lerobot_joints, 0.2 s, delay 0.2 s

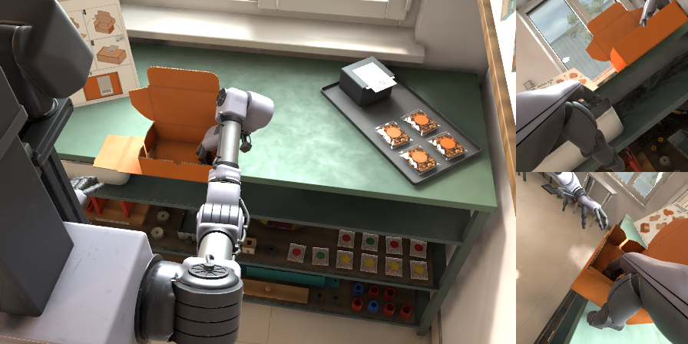R joints 48 -9 61 30 -103 -74, 616 -94 818, -1 -3 -100, 2 100 -3, 55, tips 15 11 124, 24 81 125, 5 81 125, -14 82 121, -36 86 110. L joints -15 1 112 24 -22 -24, 494 239 742, 64 -10 -76, -75 12 -65, 96, tips 15 13 123, 25 -101 126, 5 -106 125, -16 -106 122, -40 -102 103. Torso joints 357. Base. Camera -281 -364 1866, 64 12 -76, 16 -99 -2
{"right_j1.pos": 48.3, "right_j2.pos": -8.9, "right_j3.pos": 61.0, "right_j4.pos": 29.8, "right_j5.pos": -102.8, "right_j6.pos": -73.7, "right_grip.pos": 57, "right_thumb_x.pos": 15.1, "right_thumb_y.pos": 11.4, "right_thumb_z.pos": 124.1, "right_index_x.pos": 23.6, "right_index_y.pos": 80.6, "right_index_z.pos": 124.9, "right_middle_x.pos": 5.0, "right_middle_y.pos": 81.5, "right_middle_z.pos": 124.6, "right_ring_x.pos": -14.0, "right_ring_y.pos": 82.4, "right_ring_z.pos": 121.5, "right_little_x.pos": -36.1, "right_little_y.pos": 85.6, "right_little_z.pos": 109.6, "left_j1.pos": -15.0, "left_j2.pos": 1.2, "left_j3.pos": 112.2, "left_j4.pos": 24.3, "left_j5.pos": -21.7, "left_j6.pos": -23.6, "left_grip.pos": 100, "left_thumb_x.pos": 15.1, "left_thumb_y.pos": 12.6, "left_thumb_z.pos": 122.8, "left_index_x.pos": 25.5, "left_index_y.pos": -101.2, "left_index_z.pos": 125.8, "left_middle_x.pos": 5.0, "left_middle_y.pos": -106.3, "left_middle_z.pos": 125.3, "left_ring_x.pos": -16.1, "left_ring_y.pos": -106.3, "left_ring_z.pos": 121.6, "left_little_x.pos": -39.7, "left_little_y.pos": -102.1, "left_little_z.pos": 103.1, "t1.pos": 357.2, "forward.pos": 0.0, "left.pos": 0.0, "turn_left.pos": 0.0}

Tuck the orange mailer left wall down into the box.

{"right_j1.pos": 48.2, "right_j2.pos": -9.8, "right_j3.pos": 59.6, "right_j4.pos": 28.0, "right_j5.pos": -102.0, "right_j6.pos": -74.0, "right_grip.pos": 62, "right_thumb_x.pos": 14.9, "right_thumb_y.pos": 11.6, "right_thumb_z.pos": 124.2, "right_index_x.pos": 24.3, "right_index_y.pos": 86.0, "right_index_z.pos": 125.1, "right_middle_x.pos": 5.0, "right_middle_y.pos": 85.7, "right_middle_z.pos": 125.2, "right_ring_x.pos": -14.1, "right_ring_y.pos": 83.2, "right_ring_z.pos": 121.5, "right_little_x.pos": -35.6, "right_little_y.pos": 83.9, "right_little_z.pos": 109.6, "left_j1.pos": -8.8, "left_j2.pos": 1.5, "left_j3.pos": 107.2, "left_j4.pos": 23.2, "left_j5.pos": -23.1, "left_j6.pos": -22.1, "left_grip.pos": 100, "left_thumb_x.pos": 15.2, "left_thumb_y.pos": 13.3, "left_thumb_z.pos": 122.7, "left_index_x.pos": 26.0, "left_index_y.pos": -105.9, "left_index_z.pos": 123.9, "left_middle_x.pos": 5.0, "left_middle_y.pos": -106.8, "left_middle_z.pos": 124.8, "left_ring_x.pos": -16.0, "left_ring_y.pos": -107.2, "left_ring_z.pos": 121.5, "left_little_x.pos": -39.4, "left_little_y.pos": -102.2, "left_little_z.pos": 103.3, "t1.pos": 357.0, "forward.pos": 0.1, "left.pos": 0.1, "turn_left.pos": 0.0}
